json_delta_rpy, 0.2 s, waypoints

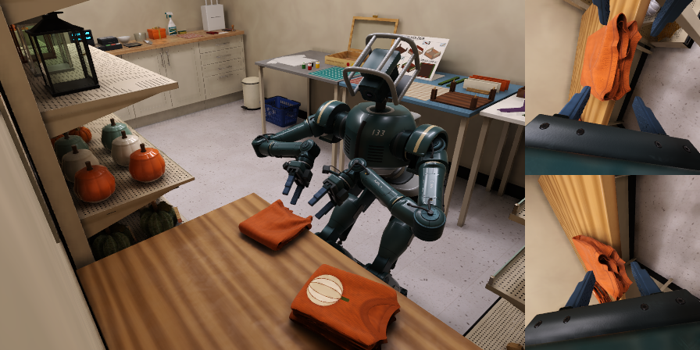R 449 -63 837, 80 28 -53, -54 -4 -84, 63. L 440 54 836, 88 -14 -45, -46 -4 -89, 74. Base. Camera 1208 747 1551, -54 -69 -49, -76 64 -6

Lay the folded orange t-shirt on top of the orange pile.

{"right": {"position": {"x": 3.6, "y": -0.1, "z": -4.0}, "rotation": {"roll": -0.1, "pitch": -0.2, "yaw": 0.1}, "grip": 0.67}, "left": {"position": {"x": 3.2, "y": 1.3, "z": -4.4}, "rotation": {"roll": 0.4, "pitch": -2.1, "yaw": 0.0}, "grip": 0.84}, "base": {"forward": -0.1, "left": 0.0, "turn_left": 0.0}}
